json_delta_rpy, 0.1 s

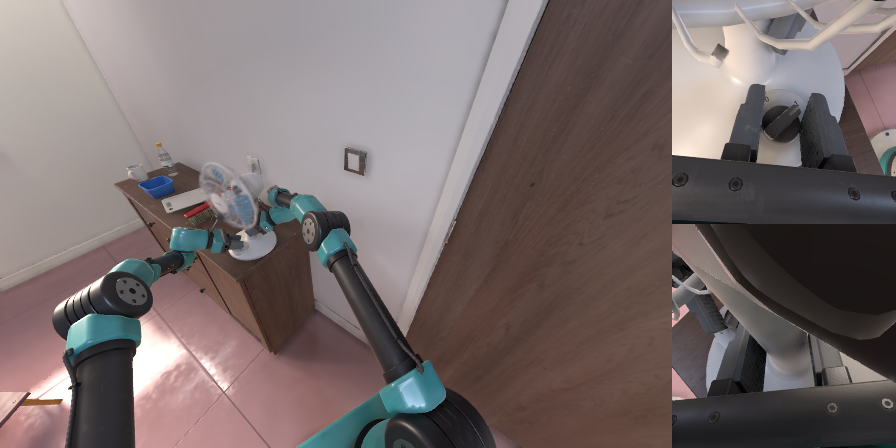R 873 -43 85, 27 86 -43, 96 -29 1, 35. L 839 17 62, 5 -86 -52, -100 -6 0, 31. Camera 46 -39 712, 69 -35 -63, -45 -89 0

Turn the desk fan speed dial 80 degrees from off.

{"right": {"position": {"x": 0.0, "y": 0.1, "z": 0.0}, "grip": 0.27}, "left": {"position": {"x": 0.1, "y": 0.1, "z": 0.0}, "rotation": {"roll": 0.0, "pitch": 0.2, "yaw": -2.7}, "grip": 0.24}}
